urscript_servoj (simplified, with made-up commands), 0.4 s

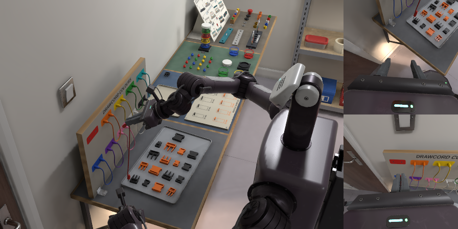R joints 73 43 -57 112 -64 -47 119, 626 -92 356, 84 20 -50, 23 -97 0, 2. L joints 41 55 -48 106 -58 -15 68, 533 144 125, 38 -48 -79, -78 -63 0, 56. Torso joints 767. Base. Camera 43 864 1276, 31 -72 -63, -92 -40 0
right: servoj([1.2727, 0.7431, -1.0028, 1.9470, -1.1187, -0.8138, 2.0787])
right: rq_move(249)
left: servoj([0.7182, 0.9576, -0.8414, 1.8529, -1.0055, -0.2549, 1.1827])
left: rq_move(125)
set_torso([0.767])
set_base([0.000, 0.000, 0.0000])

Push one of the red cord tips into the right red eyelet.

right: servoj([1.2927, 0.4999, -1.1177, 1.7994, -1.1021, -1.1033, 2.1941])
right: rq_move(255)
left: servoj([0.7218, 0.8910, -0.8608, 1.7238, -0.9690, -0.1632, 0.9997])
set_base([0.000, 0.000, 0.0001])
